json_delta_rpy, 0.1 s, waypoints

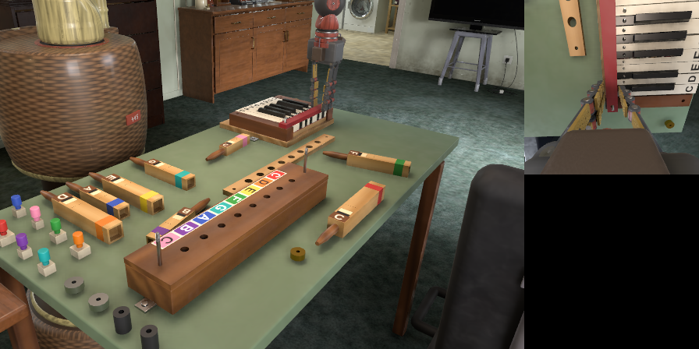R 635 317 76, 0 0 -100, -96 27 0, 29. Base. Camera 925 -950 468, -31 84 -44, 93 36 3

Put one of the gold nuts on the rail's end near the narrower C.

{"arm": {"position": {"x": -0.8, "y": 0.4, "z": 14.7}, "rotation": {"roll": 0.4, "pitch": 0.3, "yaw": -0.1}}, "base": {"forward": -0.2, "left": -0.8, "turn_left": 0.0}}
